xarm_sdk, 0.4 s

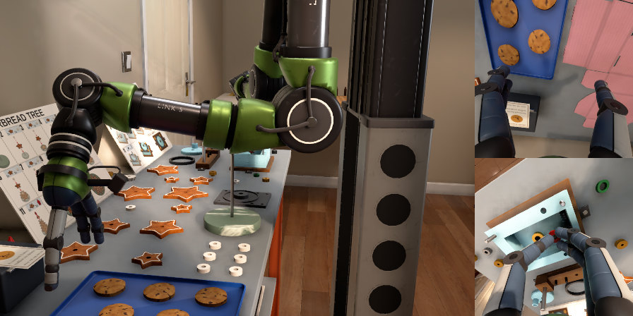R 136 -680 924, 0 0 -100, 46 89 0, 2, tips 0 -9 145, 12 10 146, -12 11 146. L 409 310 983, 0 0 -100, 5 100 0, 126, tips 0 75 145, 12 -74 147, -12 -74 147. Base. Camera 151 960 1302, 2 -97 -25, -100 -2 1
right.set_servo_cartesian([136.3, -680.4, 924.3, -179.9, 0.0, 152.3])
right.set_gripper_position(13)
right.move_thumb(0.0, -8.6, 145.2)
right.move_index(11.5, 10.2, 146.4)
right.move_middle(-11.5, 10.5, 146.2)
left.set_servo_cartesian([409.0, 310.0, 982.6, -180.0, -0.2, 176.9])
left.set_gripper_position(850)
left.move_thumb(0.0, 75.2, 145.4)
left.move_index(11.5, -74.1, 146.5)
left.move_middle(-11.5, -74.1, 146.5)
base.move(0.0, 0.0, 0.0)

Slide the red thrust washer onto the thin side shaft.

right.set_servo_cartesian([135.7, -679.8, 922.0, -179.9, 0.0, 152.3])
right.set_gripper_position(0)
right.move_thumb(0.0, -3.8, 143.2)
right.move_index(11.5, 6.5, 144.8)
right.move_middle(-11.5, 7.7, 144.9)
left.set_servo_cartesian([408.9, 310.1, 982.6, -180.0, -0.2, 176.9])
base.move(0.0, -0.1, 0.0)
